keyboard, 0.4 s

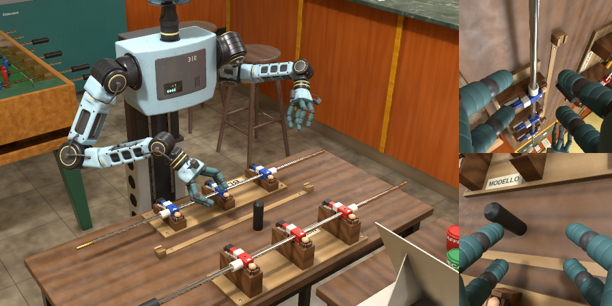R -41 947 1481, 73 63 -26, -61 43 -67, 52, tips 19 -34 131, 19 34 131, -19 34 131, -19 -34 131. L 261 921 1922, -10 71 -70, 50 -58 -65, 37, tips 19 27 132, 19 -27 131, -19 -27 131, -19 27 131. Base. Camera 1922, 0 48 88, 100 0 0

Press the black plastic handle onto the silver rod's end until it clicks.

R> d69 f27 w12 k17 q9 j2 L> d1
